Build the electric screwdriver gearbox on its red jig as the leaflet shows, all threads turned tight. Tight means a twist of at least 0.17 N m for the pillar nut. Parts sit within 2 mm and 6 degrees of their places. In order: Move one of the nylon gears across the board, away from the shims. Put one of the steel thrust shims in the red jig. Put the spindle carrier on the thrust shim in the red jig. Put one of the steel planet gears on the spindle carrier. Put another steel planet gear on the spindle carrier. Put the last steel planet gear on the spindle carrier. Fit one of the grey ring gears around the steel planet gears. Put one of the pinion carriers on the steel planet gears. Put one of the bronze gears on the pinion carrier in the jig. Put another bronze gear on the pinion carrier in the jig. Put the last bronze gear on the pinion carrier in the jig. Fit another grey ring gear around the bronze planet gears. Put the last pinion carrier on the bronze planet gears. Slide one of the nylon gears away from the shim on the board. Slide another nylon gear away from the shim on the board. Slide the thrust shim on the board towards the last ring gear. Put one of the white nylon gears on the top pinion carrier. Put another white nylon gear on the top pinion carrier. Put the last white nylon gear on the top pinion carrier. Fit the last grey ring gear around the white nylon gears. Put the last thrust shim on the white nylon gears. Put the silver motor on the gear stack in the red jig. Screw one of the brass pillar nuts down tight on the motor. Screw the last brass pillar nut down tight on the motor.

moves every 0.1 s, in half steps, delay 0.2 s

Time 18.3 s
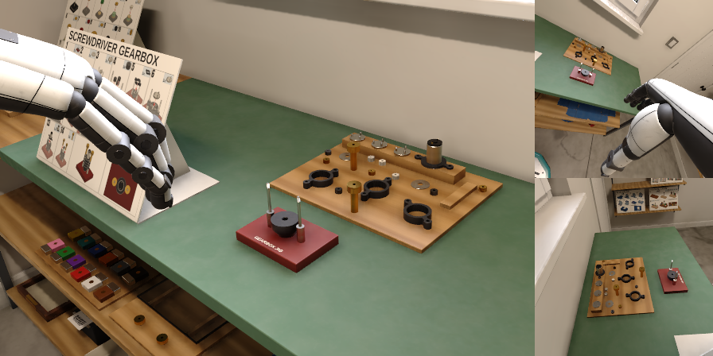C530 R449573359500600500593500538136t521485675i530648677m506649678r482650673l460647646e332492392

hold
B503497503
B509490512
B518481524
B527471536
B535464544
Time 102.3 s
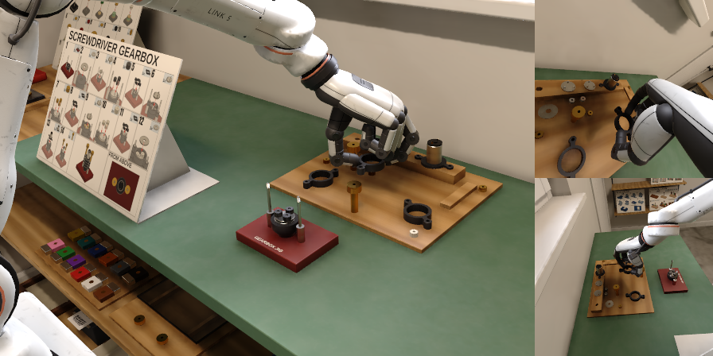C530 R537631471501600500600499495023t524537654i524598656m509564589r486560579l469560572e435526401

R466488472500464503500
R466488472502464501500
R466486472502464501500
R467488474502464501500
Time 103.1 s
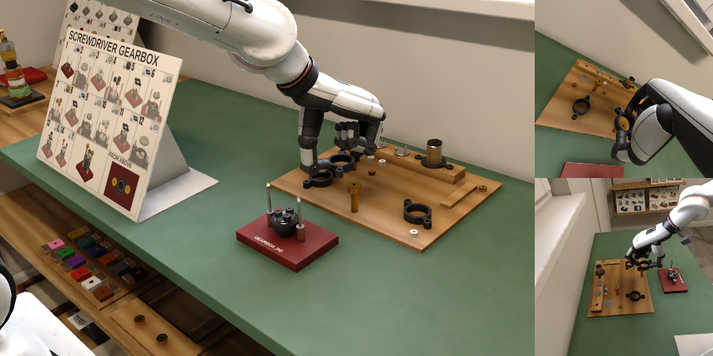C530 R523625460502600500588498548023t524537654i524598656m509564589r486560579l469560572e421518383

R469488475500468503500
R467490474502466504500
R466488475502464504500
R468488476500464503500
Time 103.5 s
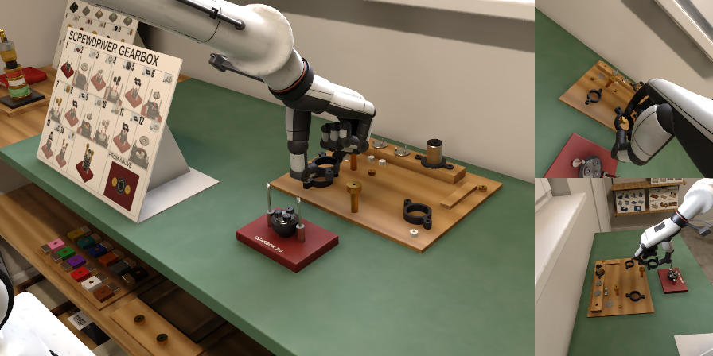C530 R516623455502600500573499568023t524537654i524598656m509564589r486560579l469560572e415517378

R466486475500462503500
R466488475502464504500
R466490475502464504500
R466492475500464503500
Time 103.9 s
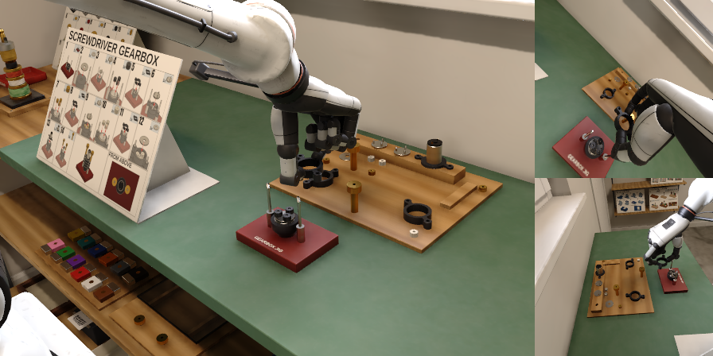C530 R510621450502600500555499584023t524537654i524598656m509564589r486560579l469560572e411516375

R468498476500464503500
R473506480500470503500
R482516484499478504500
R489520492499488504500
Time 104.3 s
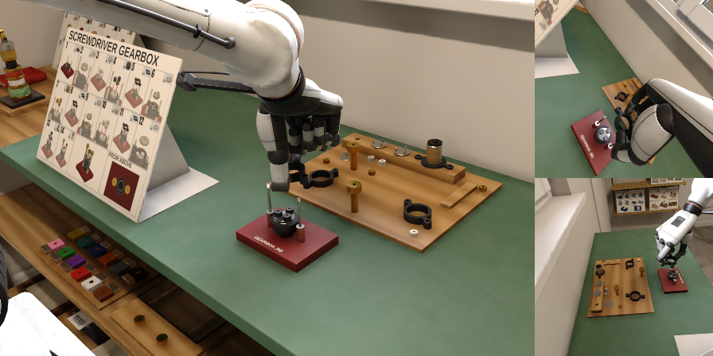C530 R503619445502600501530498595023t524537654i524598656m509564589r486560579l469560572e409516373

R495514496
hold
hold
hold
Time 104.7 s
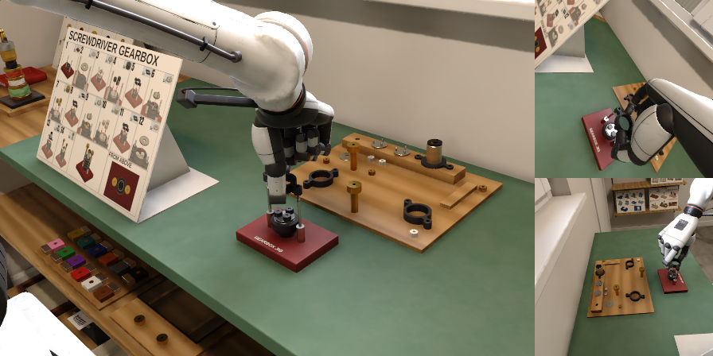C530 R499623442501600501516499599023t524537654i524598656m509564589r486560579l469560572e411516374

R498502499
R498508499
R498512499
R498508499
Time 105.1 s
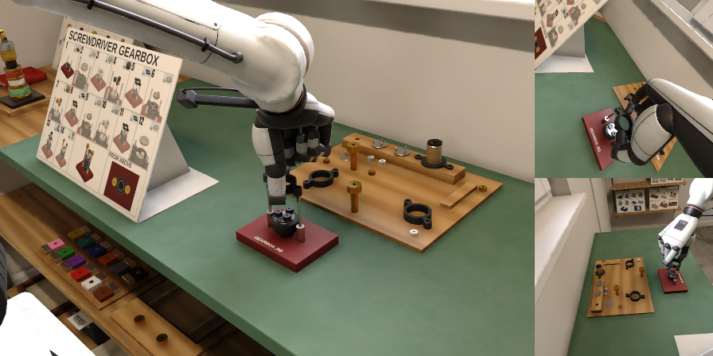C530 R499623442500600501517499599023t524537654i524598656m509564589r486560579l469560572e412516374

hold
hold
R500500500
R500502500
hold
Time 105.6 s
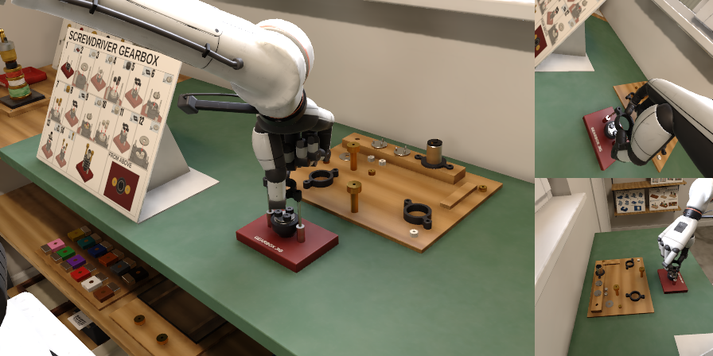C530 R499625442500600501517499599023t524537654i524598656m509564589r486560579l469560572e412516374

hold
hold
R500508497
R500514497
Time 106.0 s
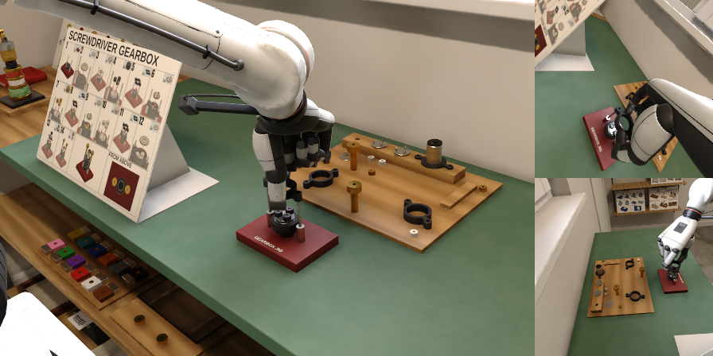C530 R499625442500600501517499599023t524537654i524598656m509564589r486560579l469560572e413516374

R498510499
R498502499
hold
hold
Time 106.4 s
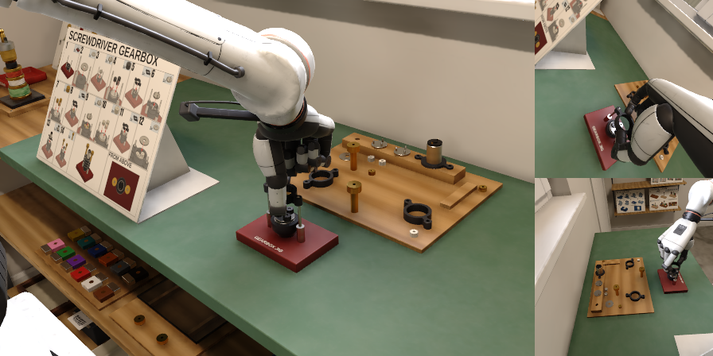C530 R499627442500600501516499599023t524537654i524598656m509564589r486560579l469560572e413516375

R500518500
R500536500
R500536500
R500524497
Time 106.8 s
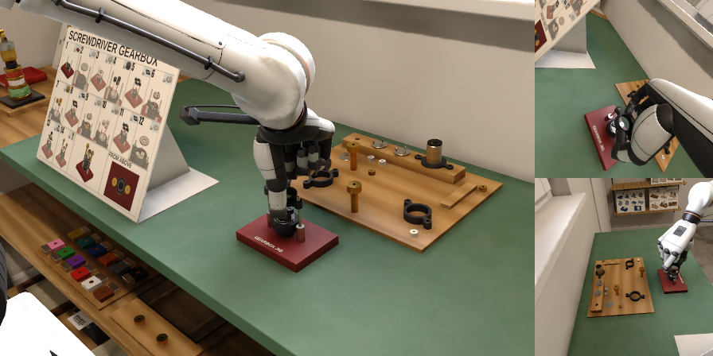C530 R499630442500600501517499599023t524537654i524598656m509564589r486560579l469560572e414516375

R500512497
hold
hold
R498508499
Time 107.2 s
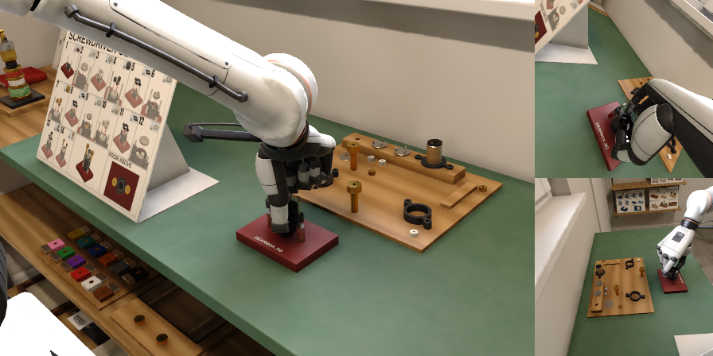C530 R499635442500600501517499599023t524537654i524598656m509564589r486560579l469560572e417517376

R498518499
R498516499
hold
hold
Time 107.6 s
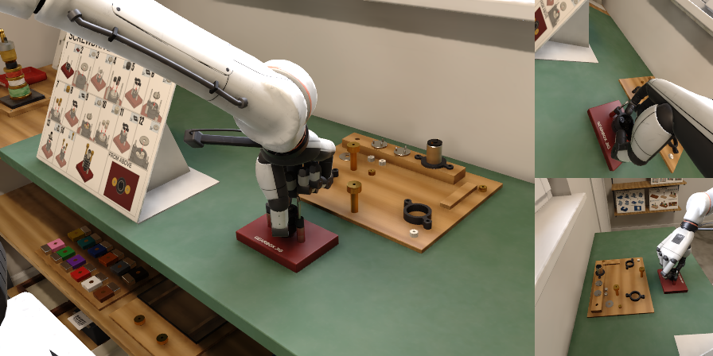C530 R499637442500600501516499599023t524537654i524598656m509564589r486560579l469560572e418517376

Rt500506498i501494498r499501500
Rt500502500i500498500r500501500
Rt500499500i500501500r500499500
Rt500499500i500501500r500499500
Rt500498500i500502500
Rt500498500i500502502
Rt499497501i499503503
Rt499497502i499501502m500499502r500500501l500499501
Rm500499507r500499506l501498505
Rm500497511r500499505l500498504
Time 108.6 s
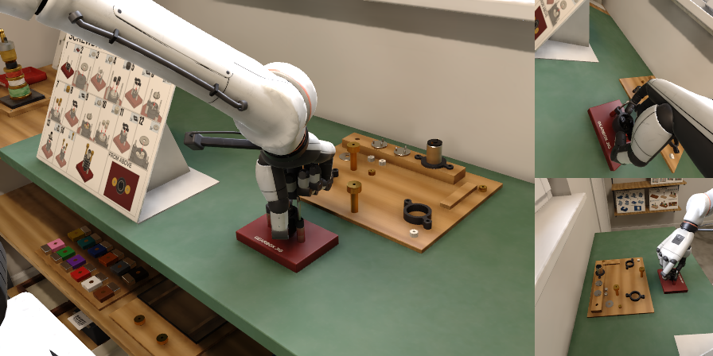C530 R499638442500600501517499599029t523533655i523602659m509564589r486560579l469560572e419517377

R500496500m500498511r500498509l501498507
R500476500m500499508
R500454500r500499506l500500504
R498440499m500501502l500500502
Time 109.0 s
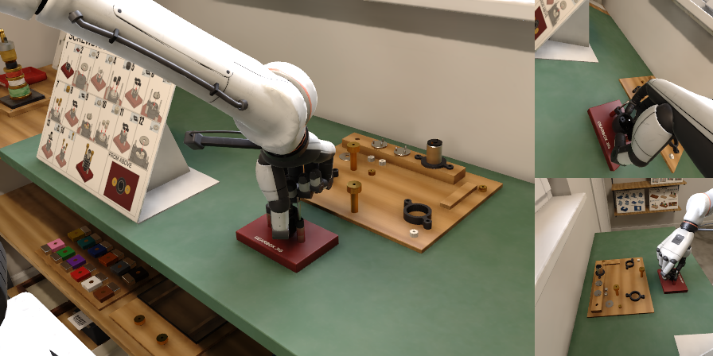C530 R499637442500600501517499599029t522531657i523602659m509561602r486557588l469557579e419517377

R500438500r500500503l500500502
R507444508t500499500m500500501l501500502
R519456519l501500502
R541472539
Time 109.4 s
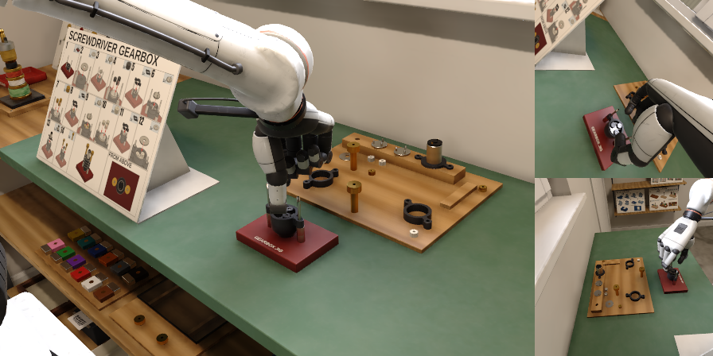C530 R499625442501600501517499599030t522531657i523602659m509562605r486557593l469556582e413516374

R561488559t501503498i501498498l501499501
R571500572t501505498i501496498
R575506574i501496498l500499501
R575508574i500496499
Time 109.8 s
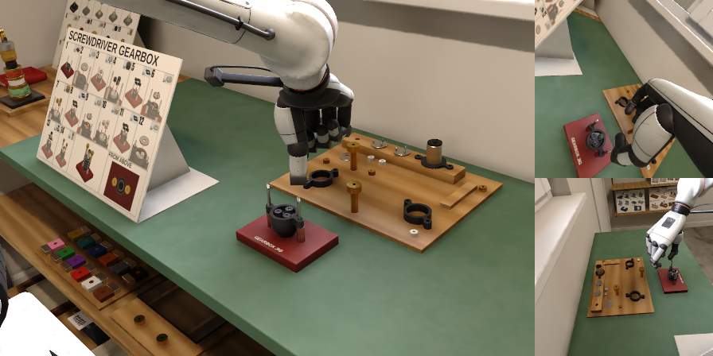C530 R509620452500600500516500599028t523532656i523601657m509562605r486557594l470556584e420517378

R573510573i500495500
R572510575502500497500t501505500
R571510572t500503499i500499499l500500499
R571508572t500501500i500499500l501500500
